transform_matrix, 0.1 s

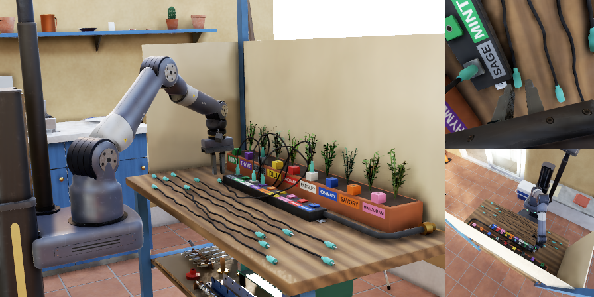R 582 290 46, 0 0 -100, -100 8 0, 20. Base. Camera -290 -1504 505, 44 88 -19, 89 -45 -4
matrix: -0.080 -0.997 0.004 0.582 -0.997 0.080 -0.001 0.290 0.001 -0.004 -1.000 0.046; gripper: 0.020
base: 0.000 0.000 0.000

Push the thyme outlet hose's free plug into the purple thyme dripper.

matrix: -0.158 -0.987 0.007 0.586 -0.987 0.158 -0.002 0.291 0.001 -0.007 -1.000 0.030
